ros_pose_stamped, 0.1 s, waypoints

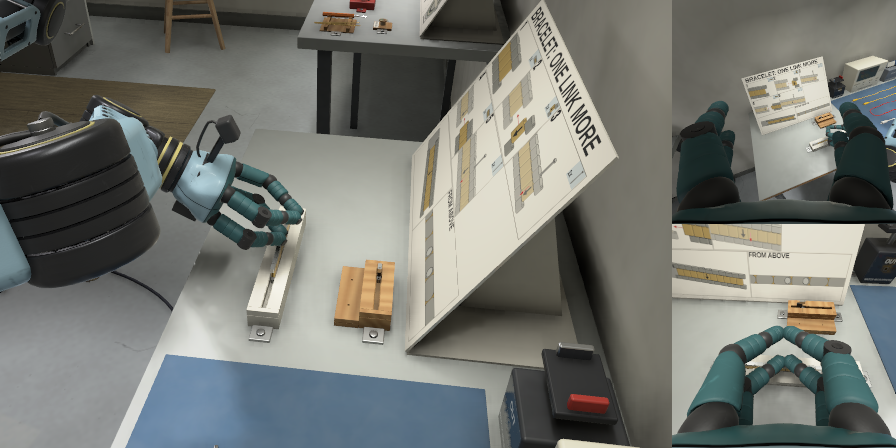R 482 68 71, 86 -14 -50, -15 -99 0, 0, tips 19 -7 131, 19 6 130, -19 7 130, -19 -6 129. L 385 309 393, 84 -46 -29, -51 -85 -15, 112, tips 19 66 131, 19 -66 131, -19 -66 131, -19 66 131. Base. Camera 461 -543 527, 11 79 -60, 99 -11 3
right_pose: {position: {x: 0.4816, y: 0.0678, z: 0.0706}, orientation: {x: 0.863, y: -0.066, z: 0.499, w: 0.041}}
right_gripper: {position: 0.0000}
right_thumb: {thumb_x: 0.0186, thumb_y: -0.0067, thumb_z: 0.1306}
right_index: {index_x: 0.0186, index_y: 0.0065, index_z: 0.1301}
right_middle: {middle_x: -0.0186, middle_y: 0.0070, middle_z: 0.1304}
right_ring: {ring_x: -0.0186, ring_y: -0.0056, ring_z: 0.1295}
left_pose: {position: {x: 0.3852, y: 0.3091, z: 0.3932}, orientation: {x: 0.762, y: -0.257, z: 0.585, w: 0.101}}
left_gripper: {position: 0.1117}
left_thumb: {thumb_x: 0.0186, thumb_y: 0.0661, thumb_z: 0.1310}
left_index: {index_x: 0.0186, index_y: -0.0662, index_z: 0.1310}
left_middle: {middle_x: -0.0186, middle_y: -0.0662, middle_z: 0.1310}
left_ring: {ring_x: -0.0186, ring_y: 0.0662, ring_z: 0.1310}
base: {forward: 0.0000, left: 0.0000, turn_left: 0.000}

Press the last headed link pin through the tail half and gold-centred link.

right_pose: {position: {x: 0.4822, y: 0.0678, z: 0.0619}, orientation: {x: 0.864, y: -0.064, z: 0.498, w: 0.041}}
right_thumb: {thumb_x: 0.0186, thumb_y: -0.0040, thumb_z: 0.1294}
right_index: {index_x: 0.0186, index_y: 0.0031, index_z: 0.1286}
right_middle: {middle_x: -0.0186, middle_y: 0.0034, middle_z: 0.1286}
right_ring: {ring_x: -0.0186, ring_y: -0.0024, ring_z: 0.1291}
left_pose: {position: {x: 0.3864, y: 0.3094, z: 0.3927}, orientation: {x: 0.762, y: -0.258, z: 0.585, w: 0.101}}
base: {forward: 0.0006, left: 0.0000, turn_left: 0.000}
